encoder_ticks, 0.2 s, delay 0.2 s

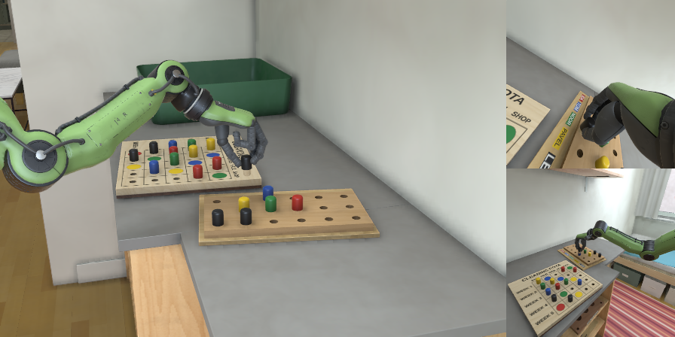R joints 26 31 88 -73 38, 611 -453 904, 17 -15 -97, 73 -64 23, 15, tips 15 31 124, 24 60 126, 6 61 125, -10 42 57. Torso joints 680. Base. Camera -211 -1211 1299, 70 63 -35, 66 -75 -1
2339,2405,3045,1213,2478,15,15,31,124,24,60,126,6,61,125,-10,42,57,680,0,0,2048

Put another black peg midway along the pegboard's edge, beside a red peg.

2390,2288,3022,1251,2320,0,17,40,122,23,55,124,6,59,124,-10,43,56,680,0,0,2048
